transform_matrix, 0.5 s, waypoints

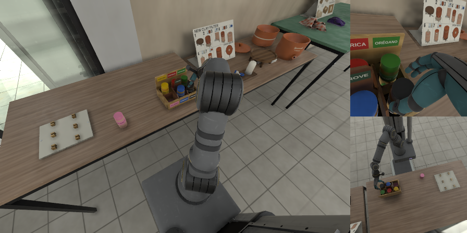R 492 -267 102, 30 34 -89, 64 -76 -7, 60, tips 12 3 104, 19 74 105, 3 77 105. Base. Camera 4 121 595, 52 -30 -80, -50 -86 0
matrix: 0.704 0.645 0.296 0.492 0.554 -0.761 0.337 -0.267 0.443 -0.073 -0.893 0.102; gripper: 0.060; thumb: 0.012 0.003 0.104; index: 0.019 0.074 0.105; middle: 0.003 0.077 0.105
base: 0.000 0.000 0.000

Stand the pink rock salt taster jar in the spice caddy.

matrix: 0.664 0.693 0.280 0.489 0.605 -0.718 0.343 -0.188 0.439 -0.058 -0.897 0.170; gripper: 0.066; thumb: 0.012 0.000 0.104; index: 0.018 0.079 0.105; middle: 0.003 0.079 0.105
